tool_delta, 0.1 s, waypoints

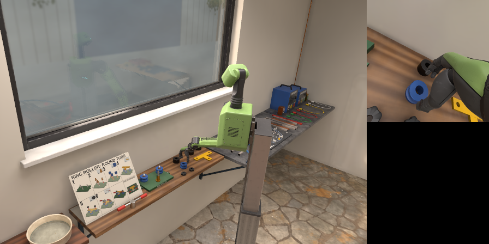R 61 1171 1966, -1 100 1, -59 -1 81, 68, tips 15 6 125, 24 88 126, 6 88 125, -10 40 66. Base. Camera 1243, 2 40 92, 100 -5 0

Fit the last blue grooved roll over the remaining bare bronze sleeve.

R500500524500500500501t500500500i500500500m500501500r500500500 B500500499
